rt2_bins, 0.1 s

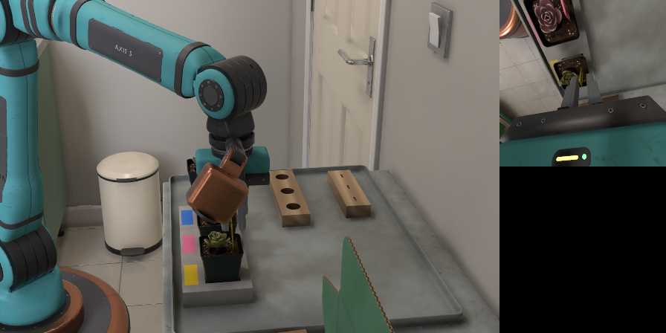R 511 -492 129, 0 0 -100, 100 -6 0, 16. Camera 395 -1440 651, 14 90 -41, 99 -15 -1

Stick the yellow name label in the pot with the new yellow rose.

0 128 128 137 128 128 128 219
